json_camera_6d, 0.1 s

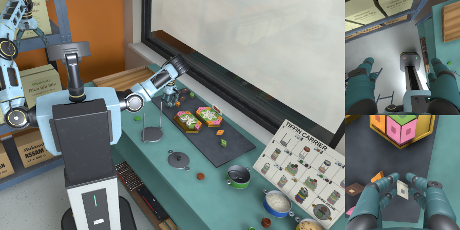R -13 -74 1753, 1 84 54, -77 35 -53, 11, tips 19 -13 131, 19 14 130, -19 20 131, -19 -19 131. L -705 -359 1392, -8 78 62, 93 -16 32, 112, tips 19 66 131, 19 -66 131, -19 -66 131, -19 66 131. Base. Camera 1083, 8 -78 -62
{"right": {"position": [-0.013, -0.074, 1.753], "rotation": [0.634, 0.415, -0.652, -0.773, 0.351, -0.529], "gripper": 0.011, "thumb": [0.019, -0.013, 0.131], "index": [0.019, 0.014, 0.130], "middle": [-0.019, 0.020, 0.131], "ring": [-0.019, -0.019, 0.131]}, "left": {"position": [-0.705, -0.359, 1.392], "rotation": [-0.350, -0.605, 0.715, 0.933, -0.163, 0.320], "gripper": 0.112, "thumb": [0.019, 0.066, 0.131], "index": [0.019, -0.066, 0.131], "middle": [-0.019, -0.066, 0.131], "ring": [-0.019, 0.066, 0.131]}, "base": [0.000, 0.000, 0.000]}

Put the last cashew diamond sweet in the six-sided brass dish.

{"right": {"position": [-0.004, -0.081, 1.733], "rotation": [0.723, 0.369, -0.584, -0.690, 0.411, -0.596], "gripper": 0.000, "thumb": [0.019, -0.005, 0.127], "index": [0.019, 0.002, 0.125], "middle": [-0.019, 0.007, 0.126], "ring": [-0.019, -0.006, 0.126]}, "left": {"position": [-0.705, -0.358, 1.392], "rotation": [-0.350, -0.606, 0.714, 0.934, -0.163, 0.318], "gripper": 0.112, "thumb": [0.019, 0.066, 0.131], "index": [0.019, -0.066, 0.131], "middle": [-0.019, -0.066, 0.131], "ring": [-0.019, 0.066, 0.131]}, "base": [0.000, 0.000, 0.000]}
